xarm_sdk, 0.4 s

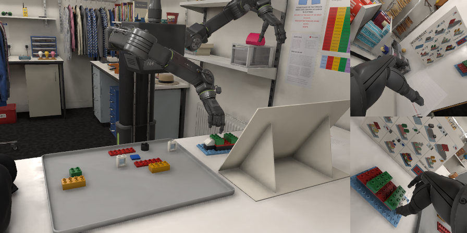R 533 -8 89, 0 0 -100, 99 -15 0, 39, tips 13 2 104, 13 71 105, 5 37 63, -9 34 55, -18 33 50. L 499 300 423, 0 0 -100, -100 0 0, 81, tips 13 10 103, 18 -89 104, 3 -89 105, -11 -90 102, -24 -88 86. Base. Camera 1326 -808 471, -76 58 -29, 59 81 5
right.set_servo_cartesian([532.8, -7.5, 88.8, 180.0, 0.1, 81.4])
right.set_gripper_position(413)
right.move_thumb(12.9, 2.3, 104.4)
right.move_index(13.0, 71.4, 105.4)
right.move_middle(5.5, 36.9, 62.5)
right.move_ring(-8.7, 33.9, 55.5)
right.move_little(-17.9, 33.3, 49.6)
left.set_servo_cartesian([499.0, 300.0, 423.4, -180.0, -0.1, -89.9])
left.set_gripper_position(850)
left.move_thumb(12.6, 10.3, 103.3)
left.move_index(17.8, -89.0, 104.3)
left.move_middle(3.3, -89.5, 105.3)
left.move_ring(-10.6, -90.1, 102.1)
left.move_little(-23.7, -87.9, 85.8)
base.move(0.0, 0.0, 0.0)

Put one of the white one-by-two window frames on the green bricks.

right.set_servo_cartesian([518.5, -43.1, 96.0, 179.9, 0.1, 100.6])
right.set_gripper_position(289)
right.move_thumb(12.9, 11.6, 104.4)
right.move_index(13.0, 65.6, 105.4)
right.move_middle(5.4, 36.6, 62.7)
right.move_ring(-8.7, 34.0, 55.0)
right.move_little(-17.5, 33.3, 49.5)
left.set_servo_cartesian([499.0, 299.2, 423.9, -180.0, -0.1, -89.9])
